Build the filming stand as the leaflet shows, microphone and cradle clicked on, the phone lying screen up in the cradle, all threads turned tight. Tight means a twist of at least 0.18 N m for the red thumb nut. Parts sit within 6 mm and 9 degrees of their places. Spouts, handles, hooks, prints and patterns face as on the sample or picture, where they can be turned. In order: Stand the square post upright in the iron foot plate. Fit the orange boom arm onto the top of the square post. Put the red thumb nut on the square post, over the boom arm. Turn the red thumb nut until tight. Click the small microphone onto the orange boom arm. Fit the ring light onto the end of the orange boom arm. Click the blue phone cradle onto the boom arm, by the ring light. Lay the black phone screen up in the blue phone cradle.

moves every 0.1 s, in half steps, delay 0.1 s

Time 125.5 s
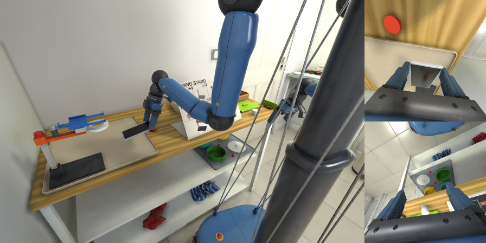C529 R627612450490593534404500471094e664546357 L456603429469595490546506411071e533570386

hold
L500498500
hold
hold
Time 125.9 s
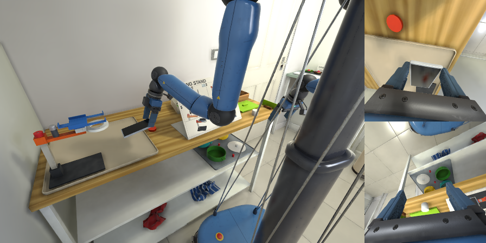C529 R627611450490593534404500471094e664544357 L456602429469595490546505411071e533568386

hold
L495494503500504500500
L490488506501508498500
L478476511499512496500
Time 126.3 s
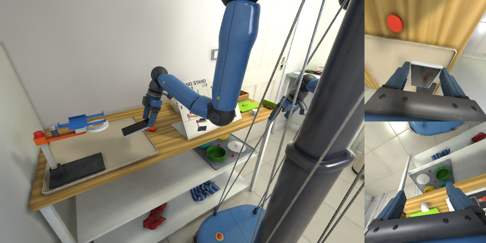C529 R627610450489593534404500471094e664544357 L455601430469595491544505410071e532568387

L464464517499516496500
L450448517499518498500
L438434514499518504500
L433422509497514512500
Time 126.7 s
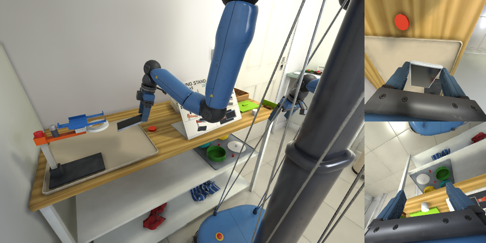C529 R627610450489593534404500471094e664544357 L446592433471596494532504406071e522566394

L435416501497508520500
L438414491497502526500
L439414481497498528500
L440420469497492526500
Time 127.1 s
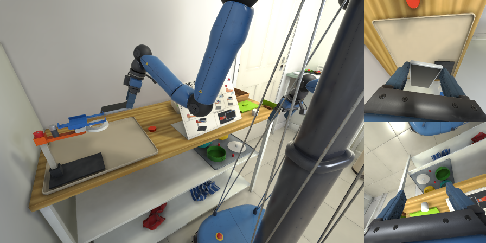C529 R627610450489593534404500471094e664544357 L432575433457590494527506404071e513564399

L442432455496488522500
L449454436494486513500
L459474422495484505500
L468494411495482496500
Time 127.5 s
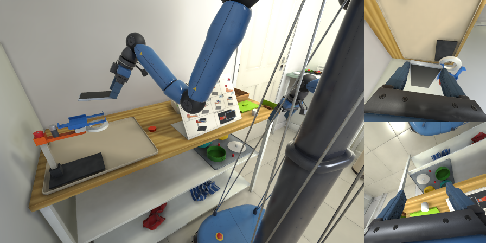C529 R627610450489593534404500471094e664544357 L420562421447584487535507406071e506562399

L475508408496480491500
L482516421496482491500
L488518437496486493500
L492518461497492497500
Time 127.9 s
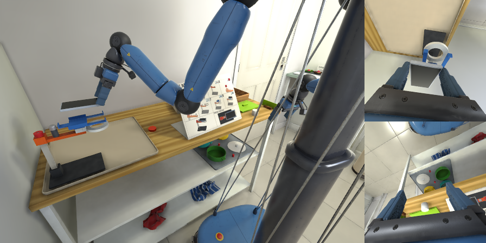C529 R627610450489593534404500471094e664544357 L415564405454586479546503411071e503561396

L497516481498496499500
L500510494
hold
hold
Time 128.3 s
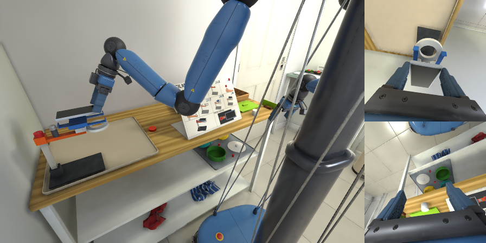C529 R627610450489593534404500471094e664544357 L414568399457587475550500413071e503561394

L503506497500500500500
L505516495
L505524495
L503524497500502500500
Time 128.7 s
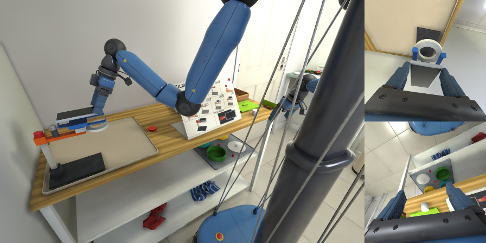C529 R627610450489593534404500471094e664544357 L414569398457587476550500413071e504562393

L501520498
L502516501
L502514501
L502514501
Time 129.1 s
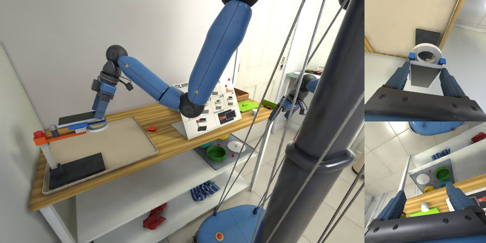C529 R627610450489593534404500471094e664544357 L415574398455586475549500413071e508563392

L502512501
hold
hold
hold
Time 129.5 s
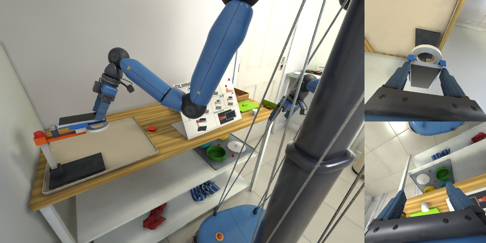C529 R627610450489593534404500471094e664544357 L415575398455586475549500413071e508563392

L502496501
L502486501
L498478499
L498476499
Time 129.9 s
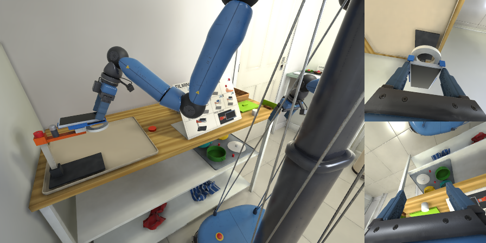C529 R627610450489593534404500471094e664544357 L415574398457587476549500413071e506562392

L500484500
hold
hold
hold
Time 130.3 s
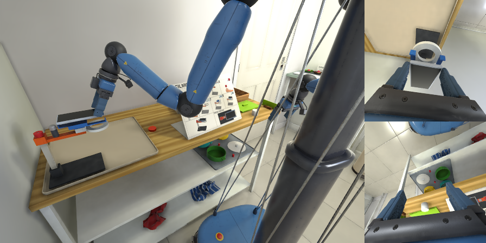C529 R627610450489593534404500471094e664544357 L415571398457587476549500413071e505562393

L500504500501500498500
L500508500503500497500
L500510500
L500512500
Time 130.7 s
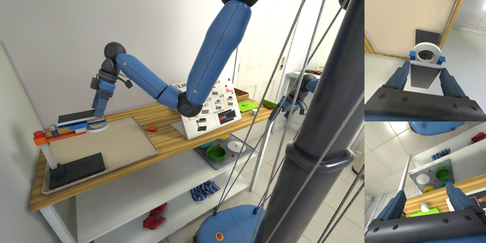C529 R627610450489593534404500471094e664544357 L415572398459588477549501413071e505562392

L502512501
L502510501
L502508501501500496500
hold
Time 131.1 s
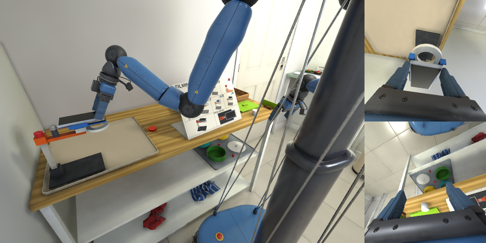C529 R627610450489593534404500471094e664544357 L414574398457587476549501413071e506563392

hold
L502510501
L502512501
L502512501
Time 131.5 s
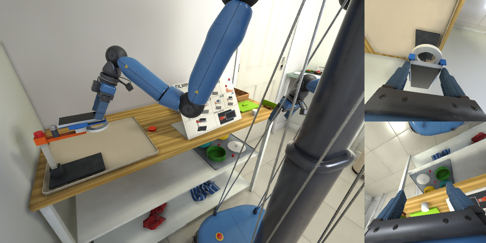C529 R627610450489593534404500471094e664544357 L415575398457587476549500413071e507563392

hold
hold
hold
L502496501
L502486501
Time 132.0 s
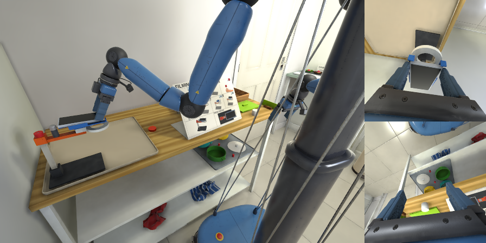C529 R627610450489593534404500471094e664544357 L415575398457587476549500413071e507563392

L498478499
L499476498
hold
L502494501
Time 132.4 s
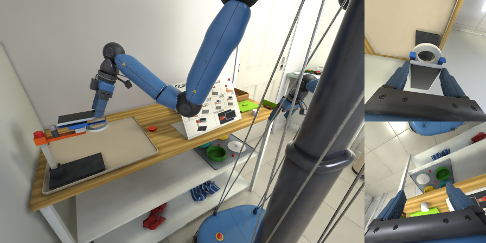C529 R627610450490593534404500471094e664544357 L414572398460589477549500413071e504562393

hold
hold
L500502500500500500500
L500506500503500497500
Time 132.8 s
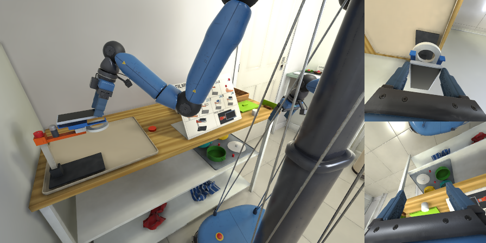C529 R627610450489593534404500471094e664544357 L415572398459589477549500413071e504562393

L500508500
L500510500
L502512499
L502510499
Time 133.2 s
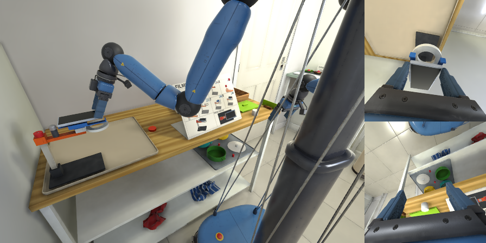C529 R627610450489593534404500471094e664544357 L414574398461589478549501413071e505562392

hold
hold
hold
L500508500
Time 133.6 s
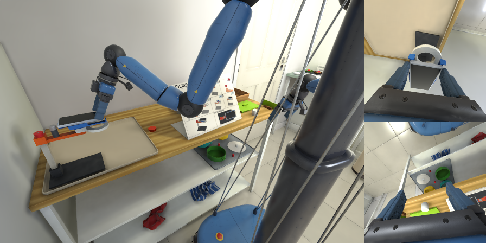C529 R627610450489593534404500471094e664544357 L415574398459589478549501413071e505562392

L500512500
hold
hold
hold
L500496500
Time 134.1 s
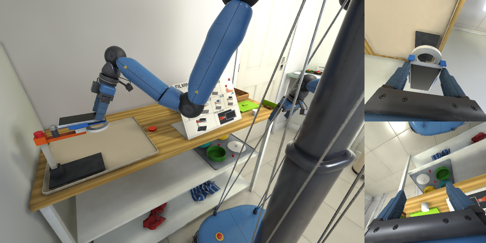C529 R627610450489593534404500471094e664544357 L415575398459588477549501413071e506562392

L500488500
L498480499
L500476500
L502482501
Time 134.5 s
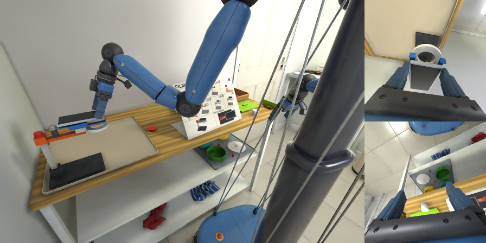C529 R627610450490593534404500471094e664544357 L414573398461590479549501413071e504562392

hold
hold
hold
L498504499501500498500
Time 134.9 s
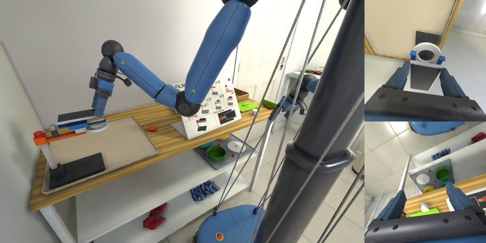C529 R627610450489593534404500471094e664544357 L415571398461590479549501413071e503561393

L499510498
L499512498
L501512498500500500500
L502510501
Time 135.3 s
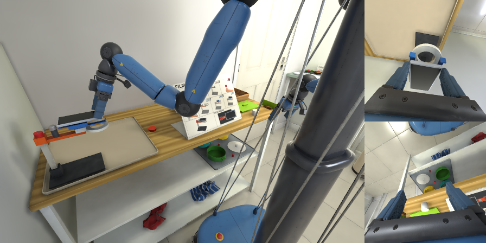C529 R627610450489593534404500471094e664544357 L414574398462590479549500413071e503561392

L502508501
L502508501
hold
hold
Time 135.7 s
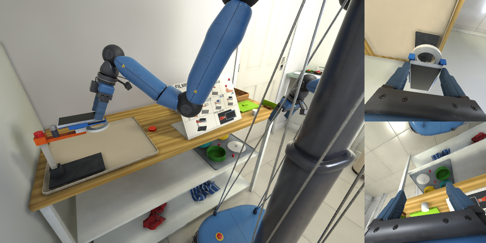C529 R627610450489593534404500471094e664544357 L414575398460589478549501413071e505562392

hold
L502508501
L502512501
hold
hold
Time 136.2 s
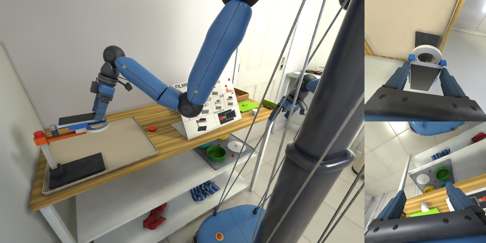C529 R627610450489593534404500471094e664544357 L414575398460589478549501413071e505562392

hold
L500498500
L502488501
L500480500
L498476499
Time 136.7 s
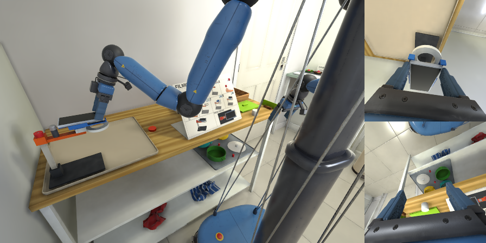C529 R627610450489593534404500471094e664544357 L415574398462590479549500413071e503561392

hold
hold
L502496501
hold
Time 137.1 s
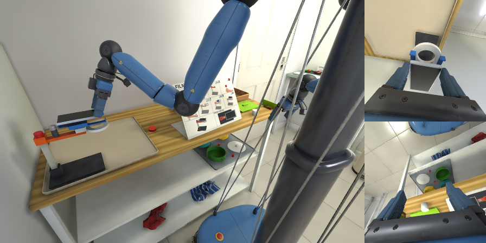C529 R627610450489593534404500471094e664544357 L414572398462590479549500413071e502561393

hold
hold
L501502498502500499500
L501506498
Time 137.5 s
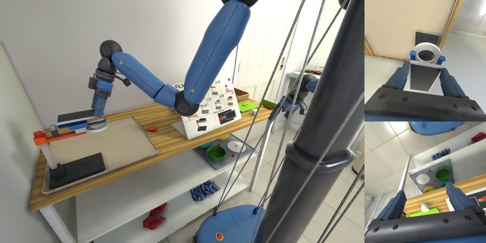C529 R627610450489593534404500471094e664544357 L415572398463590479549500413071e502561393

L500510500
L502512501500500500500
L502510501
L500510500
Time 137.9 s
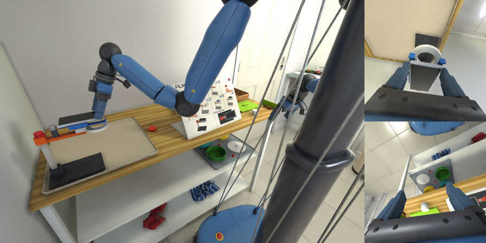C529 R627610450489593534404500471094e664544357 L415574397463591480549501413071e503561392

hold
hold
hold
L500508500
L500512500
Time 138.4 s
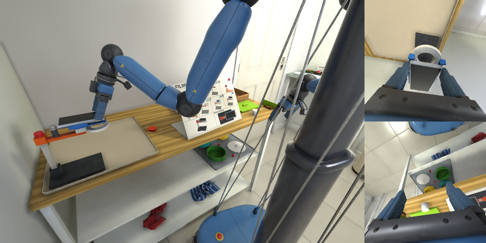C529 R627610450489593534404500471094e664544357 L415575397462590479549501413071e504562392

hold
hold
hold
L500498500
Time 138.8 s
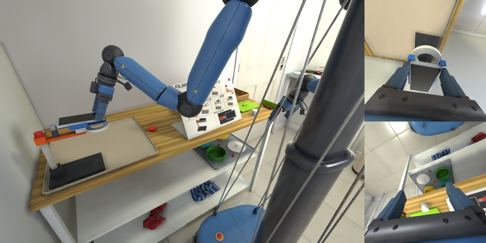C529 R627610450489593534404500471094e664544357 L415575397461590479549501413071e504562392

L500488500
L500480500
L501478498
L500484500
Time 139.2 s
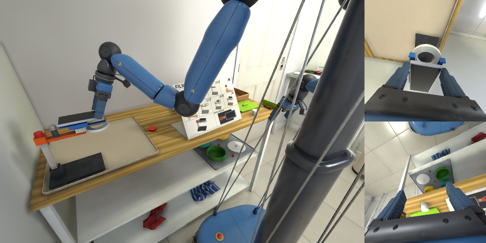C529 R627610450490593534404500471094e664544357 L414572397464591481549501413071e502561392

L502492501
hold
hold
L500502500501500498500
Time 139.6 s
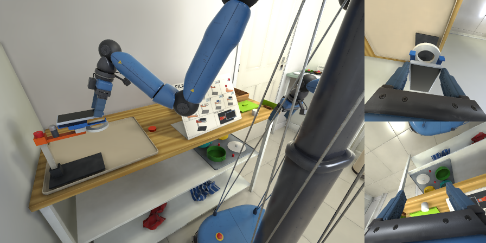C529 R627610450489593534404500471094e664544357 L415572397464591480549501413071e502561392

L499508502
L500510500
L500512500500500500500
L500510500
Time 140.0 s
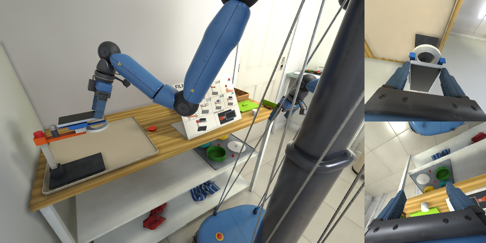C529 R627610450489593534404500471094e664544357 L414574398465592481549501413071e502561392

L502508501
L502508501
hold
hold
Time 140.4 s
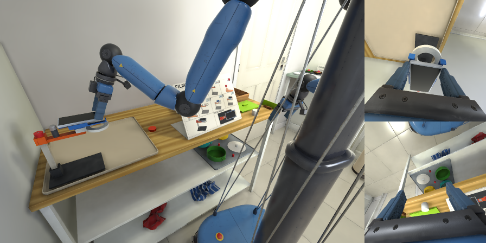C529 R627610450489593534404500471094e664544357 L414575398463591480549501413071e503561392

hold
L502508501
L502512501
hold
hold
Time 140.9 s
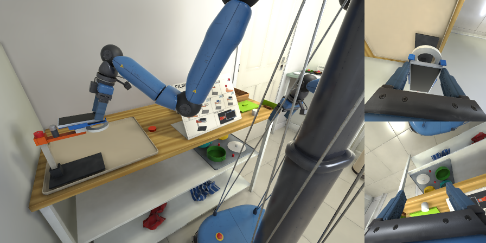C529 R627610450489593534404500471094e664544357 L415575398462590479549501413071e504562392

hold
L500498500
L500488500
L500480500
L500478500
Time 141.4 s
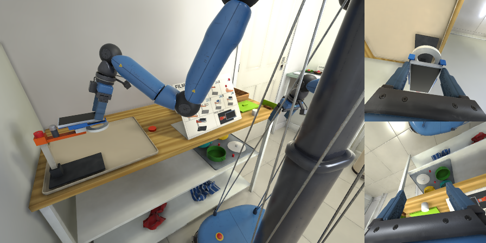C529 R627610450489593534404500471094e664544357 L415574398465592481549501413071e501561392

L500484500
hold
hold
hold
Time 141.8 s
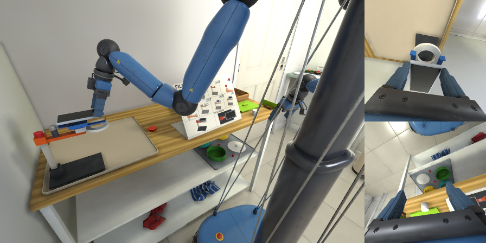C529 R627610450489593534404500471094e664544357 L414572398465592481549501413071e501560392

L502504501499500504500
L502512501496500505500
L504514501496500505500
L506512502
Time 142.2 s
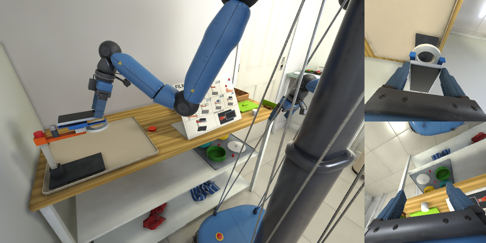C529 R627610450489593534404500471094e664544357 L415573398463591480549501413071e502561392

L504510501500500500500
L502506501501500496500
L500504500504500495500
L500504500504500495500
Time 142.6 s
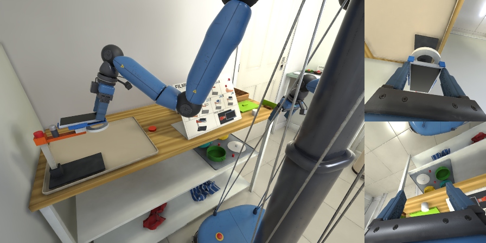C529 R627610450489593534404500471094e664544357 L415576398464591480549500413071e503561392

L501502498
L500500500
hold
hold
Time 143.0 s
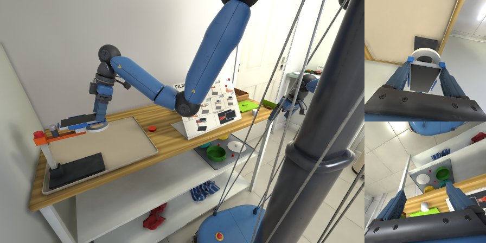C529 R627610450489593534404500471094e664544357 L415576398466592482549501413071e503561392

L500500500500500500518
hold
hold
hold
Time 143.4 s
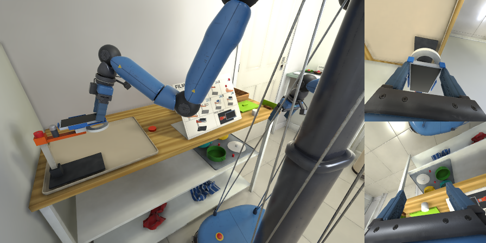C529 R627610450489593534404500471094e664544357 L415576398466592482549501413079e503561392

L500498500
L504488501
L508476502501500502500
L512464501502502507500
